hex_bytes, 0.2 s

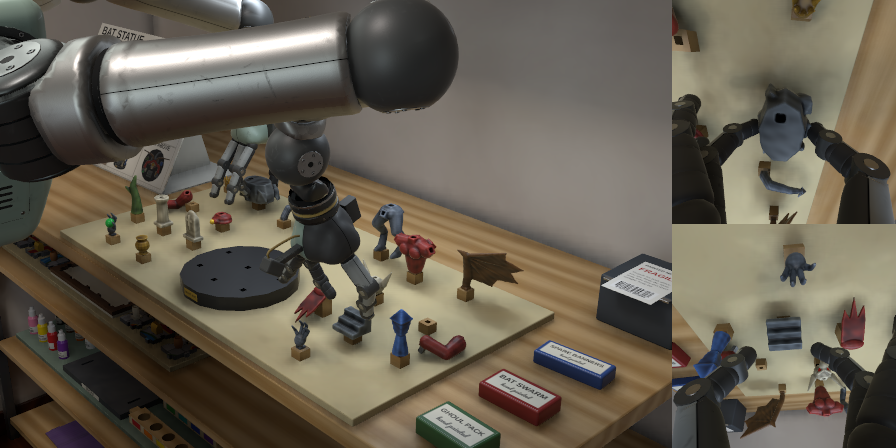R 14 556 1072, 25 94 23, -66 0 75, 54, tips 0 -37 145, 23 102 130, 0 35 146, -23 102 130. L -141 579 1570, 0 100 0, 74 0 67, 44, tips 0 32 144, 23 -84 142, 0 -30 146, -23 -84 142. Base. Camera 638, 0 39 92, 100 0 0

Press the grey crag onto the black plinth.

8008008008008008009198008008008008008008008008008008008007E17E9733800800800C4C80080080080081380C80080080080081380C800800800
